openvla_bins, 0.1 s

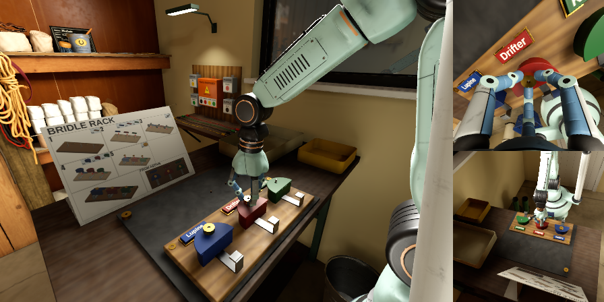R 61 131 585, 0 91 41, 95 13 -29, 22, tips 0 -18 146, 17 10 146, -17 10 146. Base. Camera 446, 0 -91 -41

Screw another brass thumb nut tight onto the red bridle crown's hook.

128 128 128 128 130 129 13 128 128 128 128 128 128 128 128 128 128 128 128
